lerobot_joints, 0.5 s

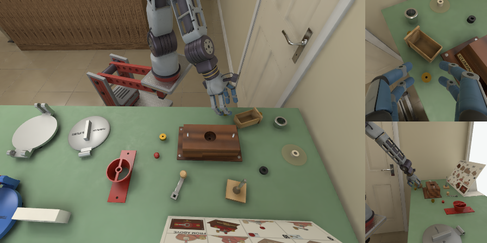R joints 36 8 133 63 20 -1, 748 -220 58, 56 -3 -83, -4 -100 1, 53, tips 18 -35 146, 18 34 147, -18 35 147, -18 -35 147. Torso joints 300. Camera 808 -699 593, -29 50 -81, 89 45 -4
{"j1.pos": 35.7, "j2.pos": 7.9, "j3.pos": 133.4, "j4.pos": 62.8, "j5.pos": 19.7, "j6.pos": -0.7, "grip.pos": 42, "thumb_x.pos": 18.4, "thumb_y.pos": -35.0, "thumb_z.pos": 146.4, "index_x.pos": 18.4, "index_y.pos": 34.4, "index_z.pos": 146.8, "middle_x.pos": -18.4, "middle_y.pos": 34.7, "middle_z.pos": 146.7, "ring_x.pos": -18.4, "ring_y.pos": -34.6, "ring_z.pos": 146.7, "t1.pos": 299.7}

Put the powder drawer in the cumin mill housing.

{"j1.pos": 28.0, "j2.pos": 8.8, "j3.pos": 121.2, "j4.pos": 11.1, "j5.pos": 30.3, "j6.pos": 41.0, "grip.pos": 57, "thumb_x.pos": 18.4, "thumb_y.pos": -44.0, "thumb_z.pos": 146.4, "index_x.pos": 18.4, "index_y.pos": 44.4, "index_z.pos": 146.8, "middle_x.pos": -18.4, "middle_y.pos": 43.7, "middle_z.pos": 146.7, "ring_x.pos": -18.4, "ring_y.pos": -42.8, "ring_z.pos": 146.9, "t1.pos": 299.7}
